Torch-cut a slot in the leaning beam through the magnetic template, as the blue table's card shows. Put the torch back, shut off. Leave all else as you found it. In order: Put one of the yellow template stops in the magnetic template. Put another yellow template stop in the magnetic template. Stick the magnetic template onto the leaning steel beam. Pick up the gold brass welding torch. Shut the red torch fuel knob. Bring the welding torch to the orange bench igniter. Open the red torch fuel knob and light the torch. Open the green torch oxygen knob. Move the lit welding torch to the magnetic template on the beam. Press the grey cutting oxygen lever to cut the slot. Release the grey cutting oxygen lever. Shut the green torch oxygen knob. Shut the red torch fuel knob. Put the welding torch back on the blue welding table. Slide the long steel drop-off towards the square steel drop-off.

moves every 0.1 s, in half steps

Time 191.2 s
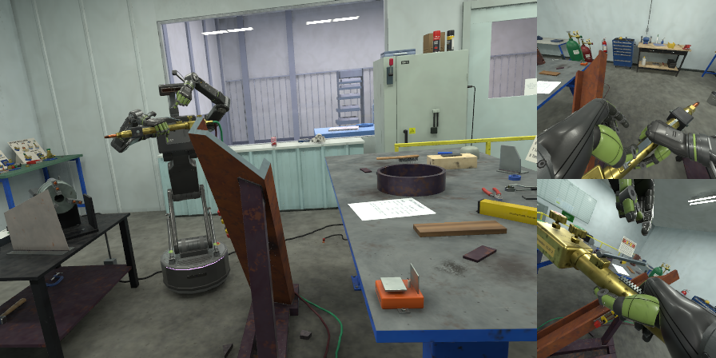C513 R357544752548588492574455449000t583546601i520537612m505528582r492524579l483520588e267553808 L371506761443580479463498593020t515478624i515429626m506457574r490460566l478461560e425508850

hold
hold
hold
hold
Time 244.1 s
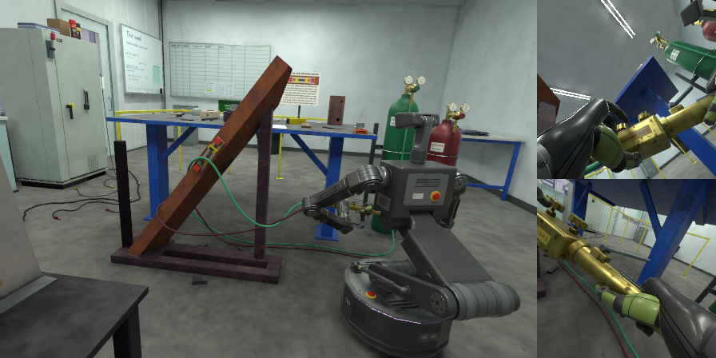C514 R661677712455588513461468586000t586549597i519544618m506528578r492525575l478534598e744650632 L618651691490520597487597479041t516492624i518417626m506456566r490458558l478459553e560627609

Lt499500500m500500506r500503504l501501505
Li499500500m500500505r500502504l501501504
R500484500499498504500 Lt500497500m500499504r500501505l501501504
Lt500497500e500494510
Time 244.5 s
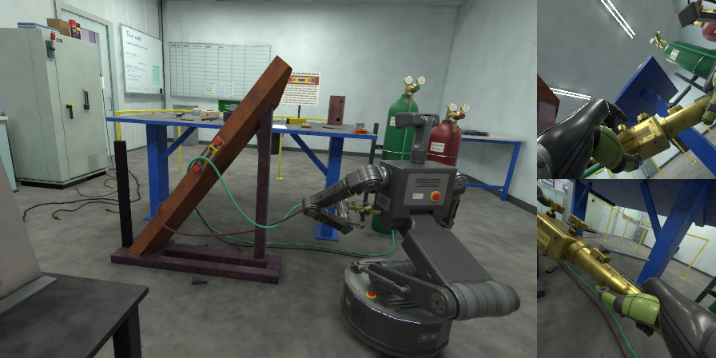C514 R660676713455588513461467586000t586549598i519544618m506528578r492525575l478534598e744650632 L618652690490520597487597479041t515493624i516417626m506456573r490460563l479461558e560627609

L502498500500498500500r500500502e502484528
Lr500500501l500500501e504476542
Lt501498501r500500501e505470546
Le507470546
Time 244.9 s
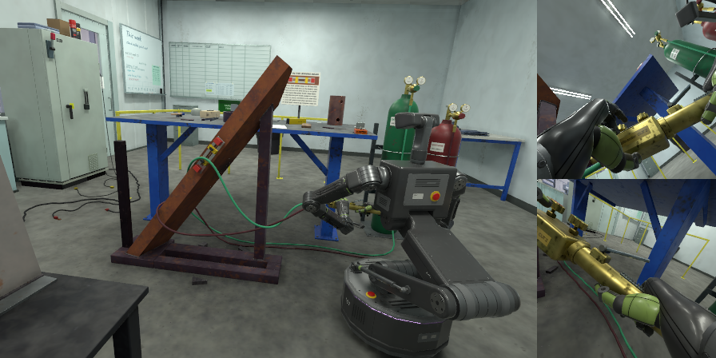C514 R660676713455588513461467586000t586549598i519544618m506528578r492525575l478534598e744650632 L618652691489520597488597478040t515491624i515417626m506456574r490460566l479461559e561622617

Le511470547
L501498498t500498500e515470546
Le517468547
Le521470546
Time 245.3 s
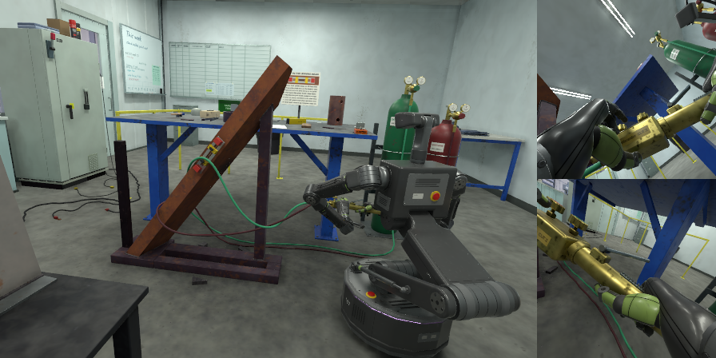C514 R660676713455588513461467586000t586549598i519544618m506528578r492525575l478534598e744650632 L618652690489520597488597479038t515490625i515417626m506456574r490460566l478461560e564616627

L505496486t500498500e516478533
L510492465e507494511
L517482451494496499500e498500499
L523470447485492499500t500501500e493496496
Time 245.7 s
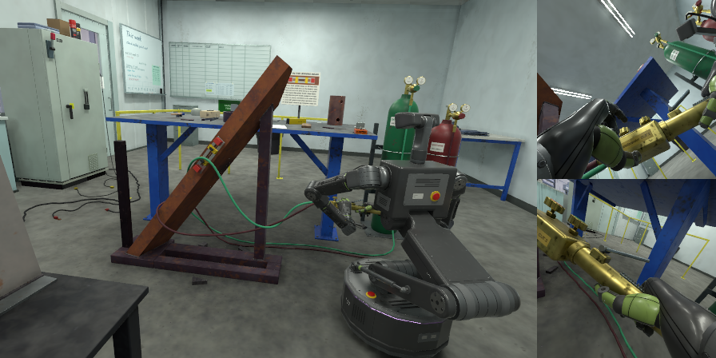C514 R660676713455588513461467586000t586549598i519544618m506528578r492525575l478534598e744650632 L620650684488522597488597477037t515488625i515417626m506456574r490460566l478461560e566613631

L522462462478488495500e494492499
L517460484472484494500
L508462500470482493500
L506464507470482493500
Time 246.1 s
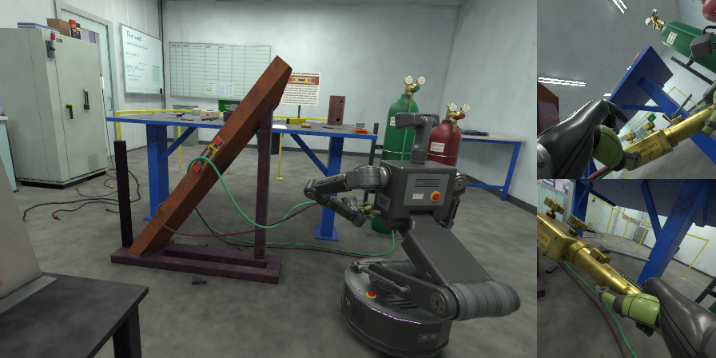C514 R660676713455588513461467586000t586549598i519544618m506528578r492525575l478534598e744650632 L623643680479541589496590457038t515490625i515417626m506456574r490460566l478461560e564611631

L504466509470484493500
L503468512470484493500e504478516
L499468515470482493500
L500468516470482493500
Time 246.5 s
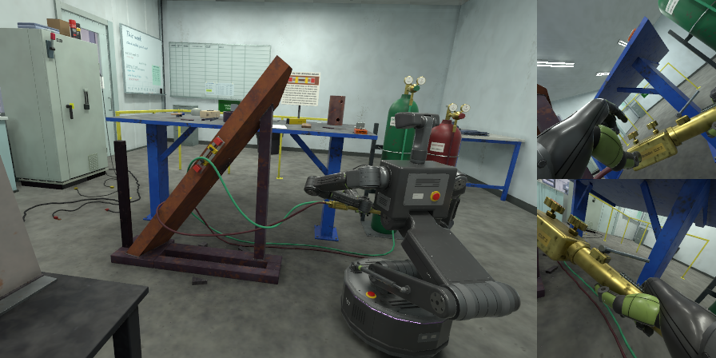C514 R660676713455588513461467586000t586549598i519544618m506528578r492525575l478534598e744650632 L623638682471562573509578438038t515490625i515417626m506456574r490460566l478461560e565607634

L500472516470484493500
L498474517468484493500
L496476519468482493500
L496480519470484493500e516450531
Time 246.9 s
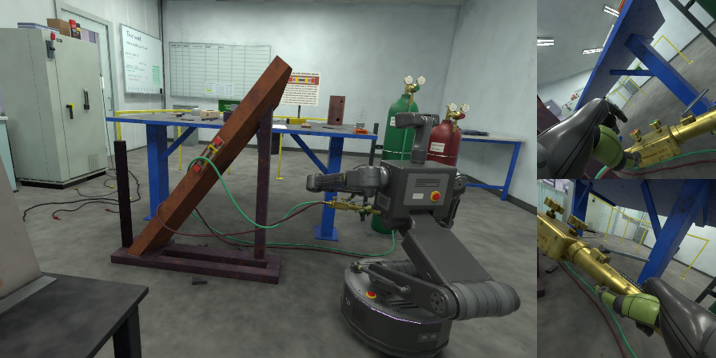C514 R660676713455588513461467586000t586549598i519544618m506528578r492525575l478534598e744650632 L622633686467579552522560423038t515490625i515417626m506456574r490460566l478461560e567604637

L494482520470482493500e518418541
L492482520468482493500e513430530
L492484520468482493500
L491486523468482493500e507480511
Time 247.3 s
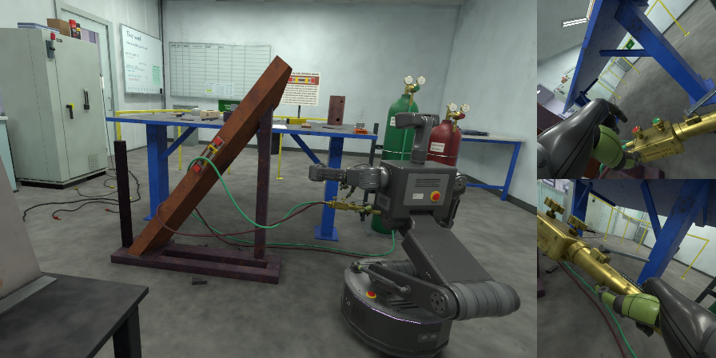C514 R660676713455588513461467586000t586549598i519544618m506528578r492525575l478534598e744650632 L620631690467590528536539415038t515490625i515417626m506456574r490460566l478461560e570591643

R501486498 L489490523468482493500e509468512
L489492523470482493500e509464512
L487492524470484493500e509462510
L487492526470484493500e515460513
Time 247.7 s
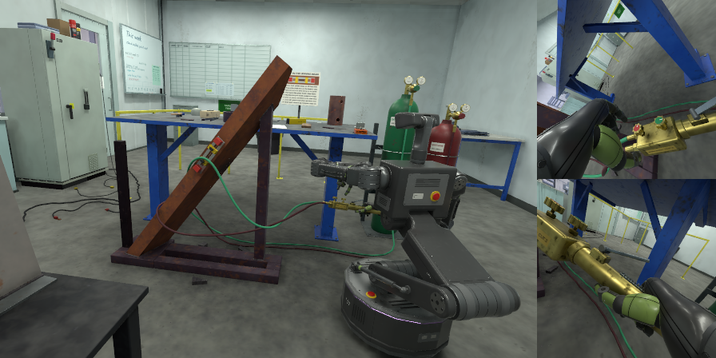C514 R660676713455588513461467586000t586549598i519544618m506528578r492525575l478534598e744650632 L617630694470596501549516414038t515490625i515417626m506456574r490460566l478461560e572584646

L489494523471484492500e515462513
Re507496503 L490494519474486494500e517466510
L490494517478488495500e516466508
Re507496504 L492496516481490496500e518470508
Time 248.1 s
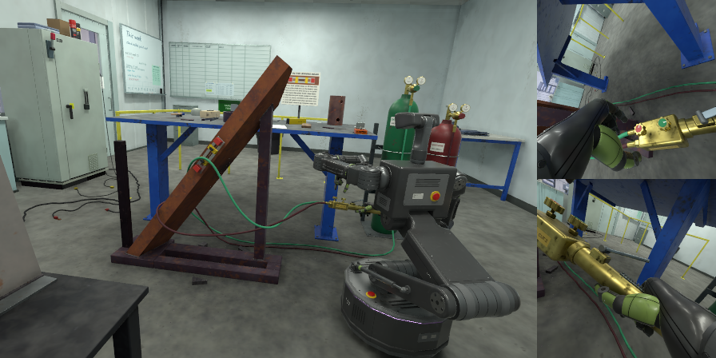C514 R660676713455588513461467586000t586549598i519544618m506528578r492525575l478534598e744651632 L615629698477595479558496419038t515490625i515417626m506456574r490460566l478461560e576576648

L493496512485490495500e516478508
L496494509489492496500e514482507
L497498505493496497500e509490504
hold
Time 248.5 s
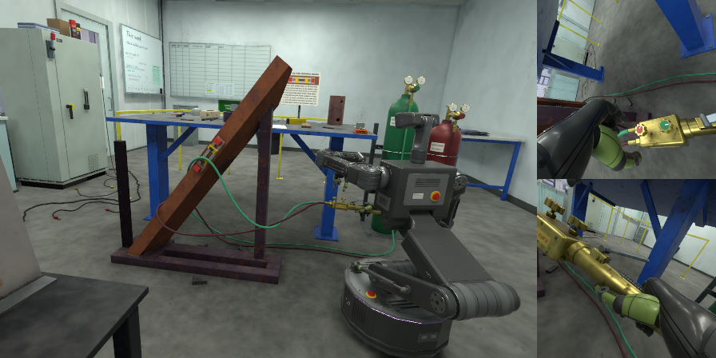C514 R660676713455588513461467586000t586549598i519544618m506528578r492525575l478534598e744650632 L614629700481593468563487423038t515490625i515417626m506456574r490460566l478461560e578572650

L500496498500500500500
hold
hold
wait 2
L499498494
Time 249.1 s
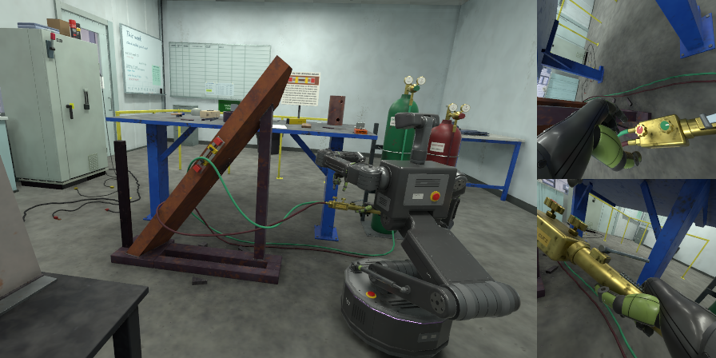C514 R660676713455588513461467586000t586549598i519544618m506528578r492525575l478534598e744650632 L614629700481593468563487423038t515490625i515417626m506456574r490460566l478461560e578572650

hold
hold
hold
L496510501500500498500t500491500i500505500
L491526504499500494500
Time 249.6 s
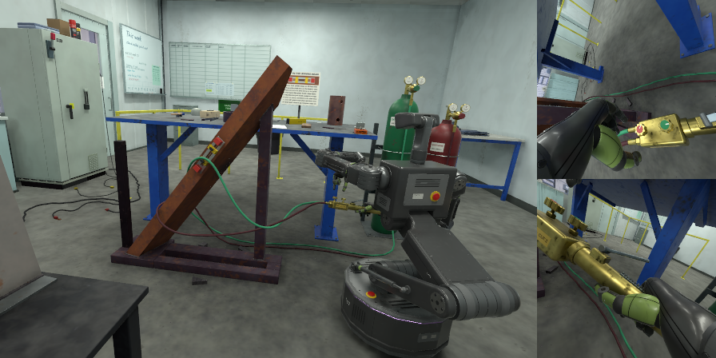C514 R660676713455588513461467586000t586549598i519544618m506528578r492525575l478534598e744650632 L613630700481593468563486423037t515489625i515418626m506456574r490460566l478461560e578573649

L487534505501500494500t500496500
L486532503501502494500t500497500i500505500
L488534501501502494500t500497499i500505499
L489534496t501485497i501516497m500500498r500500498l501500498
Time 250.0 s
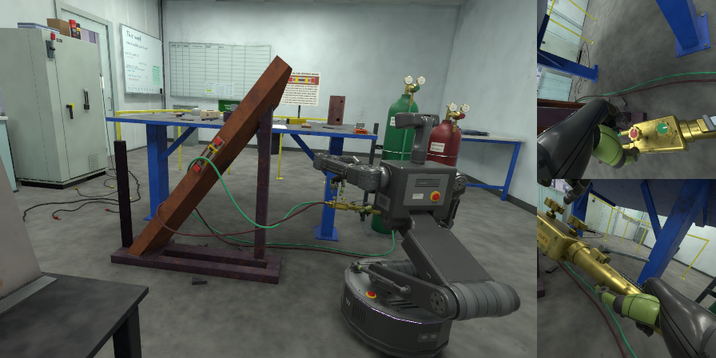C514 R660676713455588513461467586000t586549598i519544618m506528578r492525575l478534598e744650632 L611638701486594468561483423026t515482625i515424625m506456574r490460566l478461560e575577648

L492530492501500498500t500495499i500506499m500501500r500500499l501500500
L496524491t500503501i500498501m500500501r500500501
L499512494i499492502r500500501l500500501
Lt500505501i499495501r500500501
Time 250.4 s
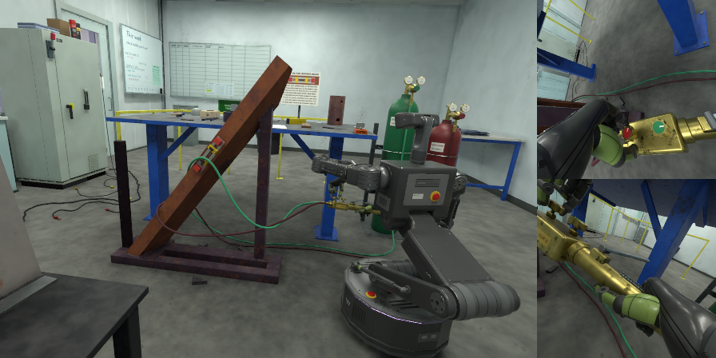C514 R660676713455588513461467586000t586549598i519544618m506528578r492525575l478534598e744650632 L609643700486594468561483423022t515479625i515427625m507456574r490460566l479461560e573580647

L501496498
hold
Lt500494500i500504500
Lt500493500i500506500
Lt500493500
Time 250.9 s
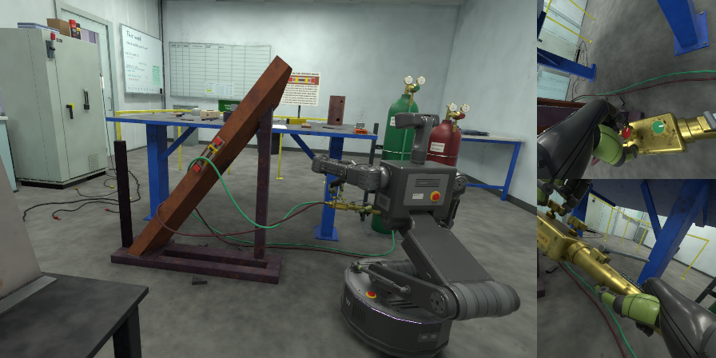C514 R660676713455588513461467586000t586549598i519544618m506528578r492525575l478534598e744650632 L610643700486594468561483423021t515478625i515427626m507456574r490460566l479461560e573580647

Lt500494500i500506500
Lt500495500i500506500
Lt500495500i501506500
Lt500498499i501504499
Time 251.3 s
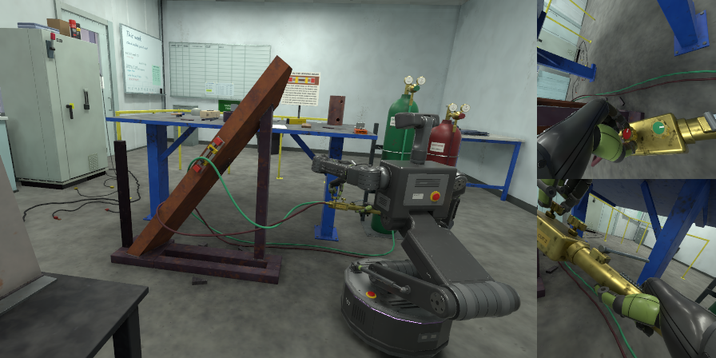C514 R660676713455588513461467586000t586549598i519544618m506528578r492525575l478534598e744650632 L610643700486594468561483423012t515471625i515433626m507456574r490460566l479461560e573580647

Lt501490497i502511497m500500498r500500498l500500499
Lt501483494i502518494m500500497r500500497l500500497
Lt502479493i503520493l501500497
L500498498500502500500i503520493m500500497r500500497
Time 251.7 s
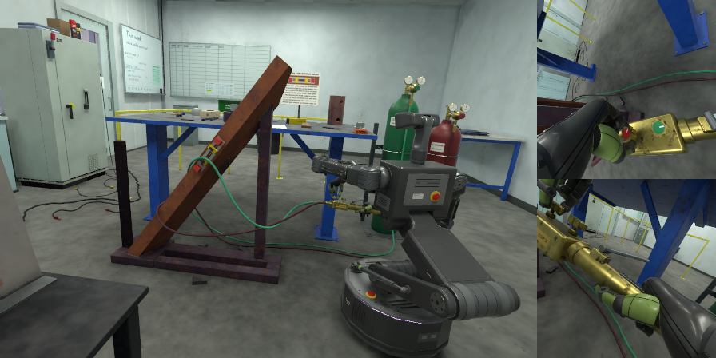C514 R660676713455588513461467586000t586549598i519544618m506528578r492525575l478534598e744650632 L610643700486594468561483423010t515470624i515434625m507456572r490460563l479461557e573580647

L500498498496526491500m500500497r500500497l501499497e481492488
L501498498491556479500i503520493m500500497
L501496498490572476500m500500497r500500497
L501496498490578474500m500500497r500499497l500500498
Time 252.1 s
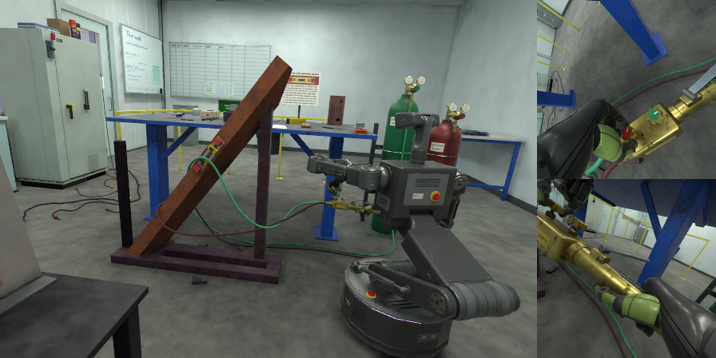C514 R660676713455588513461467586000t586549598i519544618m506528578r492525575l478534598e744650632 L609643700486594468529473408010t517470624i515435625m507456569r490460560l479460555e566580642

L502496500490578474500
L502496500489578472500t499481493m500500497r500499497l500500498
L501496498489578472500e481510482
L501496498490576474500m500500497r500499498l500499498
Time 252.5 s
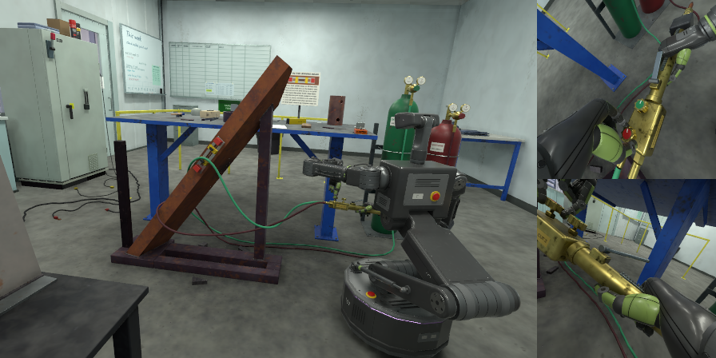C514 R660676712455588513461467586000t586549598i519544618m506528578r492525575l478534598e744650632 L610643700486594468468465412010t516470624i515435625m507456565r490459557l479460552e560582636

L500496500490576474500
L500496500490574474500
L501496498494552483500t500480494m500499499r499498499l500499500
L501496498498522492500
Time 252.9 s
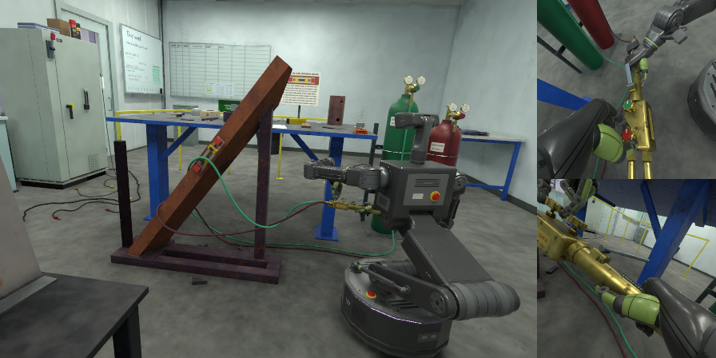C514 R660676713455588513461467586000t586549598i519544618m506528578r492525575l478534598e744650632 L610643700487594468424469442010t517470624i515435625m507455563r490457556l478459551e562587637

hold
Lt498483495i503518495
Lt498482494i503519494
Lt499491498i501509498
Lt501500500i500500499
Lt501503500i500498500
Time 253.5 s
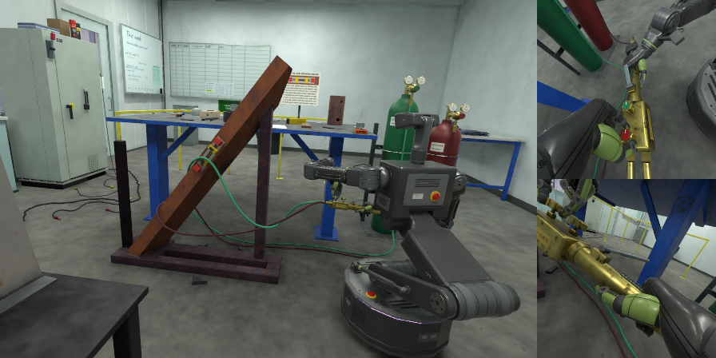C514 R660676713455588513461467586000t586549598i519544618m506528578r492525575l478534598e744650632 L610643700487594468424470442010t516470624i515435625m507455563r490457556l478458551e562587637

Lt500504500i500496500
Lt499508500i500494500m500501503r500502502l500501502
Li500494500m500501506r500501504
L501498498t499505500i500497500r500502507l501502506
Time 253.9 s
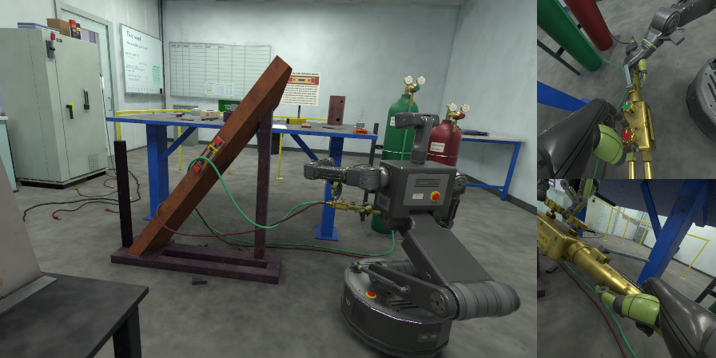C514 R660676713455588513461467586000t586549598i519544618m506528578r492525575l478534598e744650632 L609643700487594468424470442020t516477624i515428625m507456565r490458558l478459553e562587637

Lm499500506l501501503
Lt499500500m499500506r500500504
Lt499500500r500500502l500500502
L503482503m500500502r500500502
